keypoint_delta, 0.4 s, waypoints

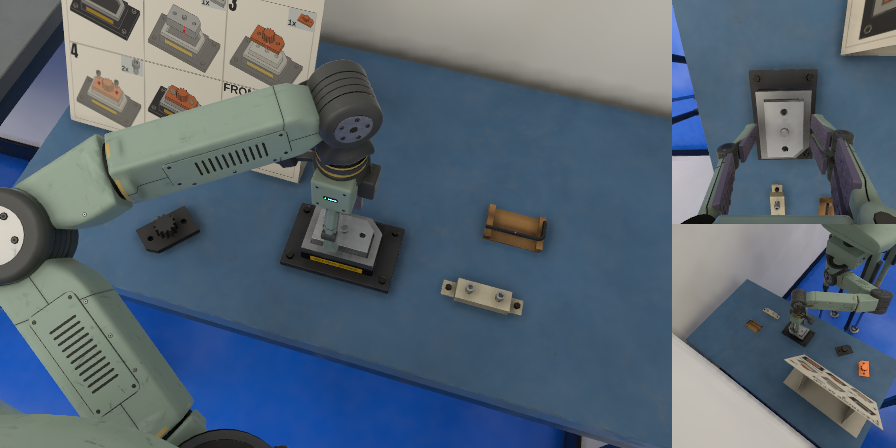R 14 711 406, 0 100 0, 31 0 95, 66. Base. Camera 796, 1 87 49, 100 -1 0

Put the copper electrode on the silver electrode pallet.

R349492539465499512535500485
